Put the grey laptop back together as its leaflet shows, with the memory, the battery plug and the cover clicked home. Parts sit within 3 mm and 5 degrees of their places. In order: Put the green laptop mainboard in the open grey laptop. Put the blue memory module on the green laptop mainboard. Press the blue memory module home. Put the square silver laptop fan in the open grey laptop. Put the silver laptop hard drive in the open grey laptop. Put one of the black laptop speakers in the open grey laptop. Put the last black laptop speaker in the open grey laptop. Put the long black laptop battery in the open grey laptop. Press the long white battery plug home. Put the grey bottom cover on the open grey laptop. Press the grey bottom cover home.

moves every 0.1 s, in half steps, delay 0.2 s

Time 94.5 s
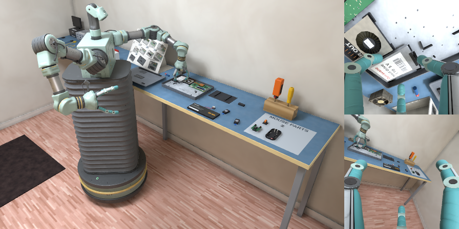C533 R428675567587508550549504413142t500418647i571541647m429541647e360607564 L516735752491599511431501427082t500543646i543474646m455472646e467658788

L491498508
hold
L496498501t500504500i499501500
L497492500m500501500
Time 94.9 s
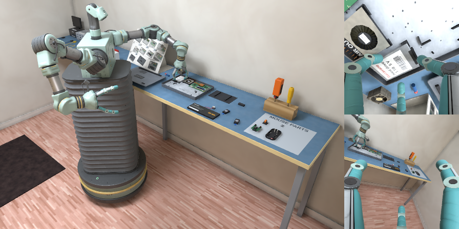C533 R428675567587508550549504413142t500418647i571541647m429541647e360607564 L515734754489599512431501427079t500543646i542474646m459475646e467657788

L500486500499500499500i499501500
L504474499493500493500
L504468496485500487500i500501500
L506466495481500482500
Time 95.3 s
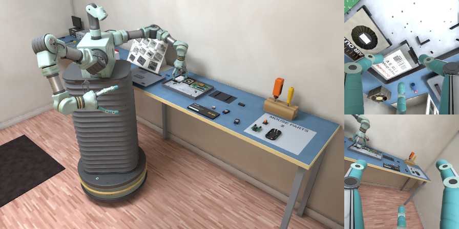C533 R428675567587508550549504413142t500418647i571541647m429541647e360607564 L515733754490599512431501427080t500547646i542475646m458475646e467656788

L504472496482500484500
L503482497488500490500
hold
hold
